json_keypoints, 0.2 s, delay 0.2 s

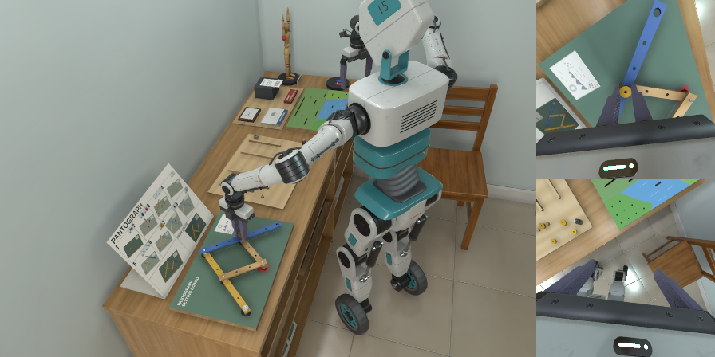R 417 -143 332, 0 0 -100, 0 -100 0, 128. L 155 631 66, -1 0 -100, -95 -32 0, 23. Base. Camera -918 1071 1344, 66 -36 -66, -53 -84 -8
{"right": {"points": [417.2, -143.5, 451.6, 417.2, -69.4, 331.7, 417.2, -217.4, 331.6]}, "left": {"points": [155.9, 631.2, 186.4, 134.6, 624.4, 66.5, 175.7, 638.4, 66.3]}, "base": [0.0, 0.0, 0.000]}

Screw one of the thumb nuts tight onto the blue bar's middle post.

{"right": {"points": [417.3, -143.4, 451.4, 417.3, -69.4, 331.4, 417.3, -217.4, 331.4]}, "left": {"points": [155.1, 630.5, 186.2, 129.3, 635.3, 66.1, 181.9, 626.4, 66.3]}}
